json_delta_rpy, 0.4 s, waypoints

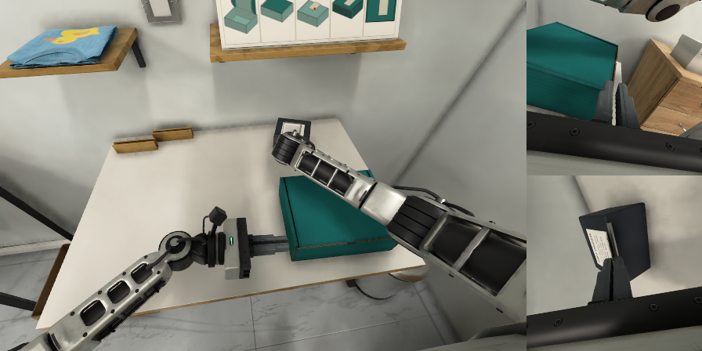R 643 -174 874, 78 -27 -56, -53 18 -83, 1. L 303 -77 890, -1 -99 -14, -99 -1 11, 6. Base. Head -8 50. Camera 115 -10 1347, 64 -9 -77, -14 -99 0

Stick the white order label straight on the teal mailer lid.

{"right": {"position": {"x": 3.9, "y": -1.9, "z": 6.6}, "rotation": {"roll": 0.1, "pitch": 0.5, "yaw": 0.0}, "grip": 0.00}, "left": {"position": {"x": 0.6, "y": -0.1, "z": -0.2}, "grip": 0.07}}
